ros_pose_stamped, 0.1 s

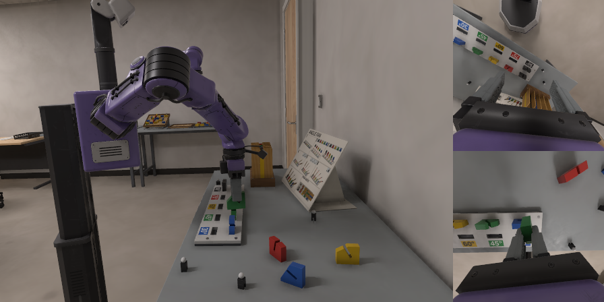R 408 -275 145, 0 -1 -100, -19 -98 1, 18. L 386 175 408, 0 0 -100, 0 100 0, 94. Base. Camera 130 -1172 472, 27 95 -19, 96 -28 -5
right_pose: {position: {x: 0.4084, y: -0.2750, z: 0.1451}, orientation: {x: 0.996, y: -0.095, z: 0.001, w: 0.005}}
right_gripper: {position: 0.0176}
left_pose: {position: {x: 0.3864, y: 0.1752, z: 0.4076}, orientation: {x: -0.001, y: 1.000, z: 0.001, w: 0.001}}
left_gripper: {position: 0.0940}
base: {forward: 0.0000, left: 0.0000, turn_left: 0.000}

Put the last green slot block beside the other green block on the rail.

right_pose: {position: {x: 0.3998, y: -0.2178, z: 0.1370}, orientation: {x: 0.984, y: 0.176, z: -0.001, w: 0.001}}
right_gripper: {position: 0.0001}
left_pose: {position: {x: 0.3863, y: 0.1754, z: 0.4078}, orientation: {x: -0.001, y: 1.000, z: 0.000, w: 0.001}}
base: {forward: -0.0001, left: 0.0000, turn_left: 0.000}
